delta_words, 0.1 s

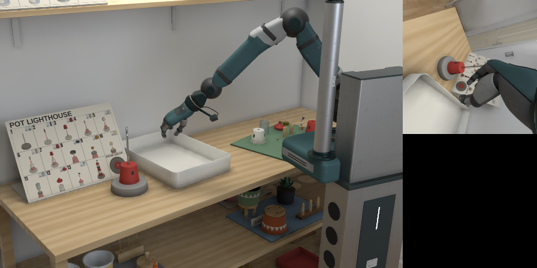R -112 627 1768, -26 85 46, -88 -1 -48, 18, tips 15 23 124, 16 69 125, 6 43 74. Base. Camera 833, 0 33 94, 100 0 0

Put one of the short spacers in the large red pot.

R right 37 down 6 away 40 cw 4 close 2t500502500i500499500m500501500 B500500500
